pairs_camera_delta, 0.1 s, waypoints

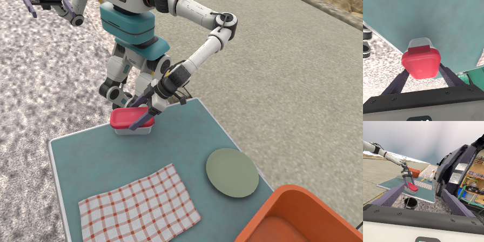R -516 -436 849, 57 71 -42, -78 29 -56, 128. L -191 -17 831, -71 52 48, 13 76 -64, 97. Camera 708, 14 -65 -74

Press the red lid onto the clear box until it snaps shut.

R: position x=+0 y=+0 z=+0 | L: position x=+2 y=+3 z=+4 rotation rx=-0.7 ry=-2.6 rz=+2.2 grip=-8
